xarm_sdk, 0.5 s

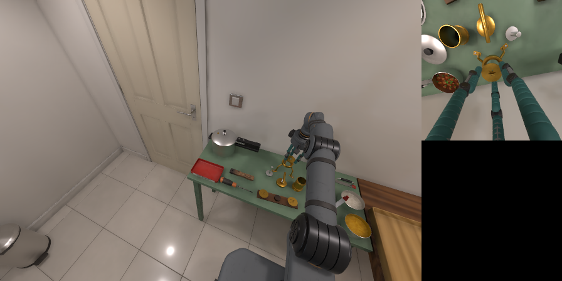R 757 6 134, 7 0 -100, -50 87 -4, 50. Base. Camera 14 202 885, 64 29 -71, 41 -91 0
arm.set_servo_cartesian([756.6, 6.2, 133.9, -178.0, 3.6, -150.0])
arm.set_gripper_position(331)
base.move(0.0, 0.0, 0.0)

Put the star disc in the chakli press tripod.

arm.set_servo_cartesian([758.6, 9.5, 109.5, -178.0, 3.6, -150.0])
arm.set_gripper_position(297)
base.move(0.0, -0.2, 0.0)
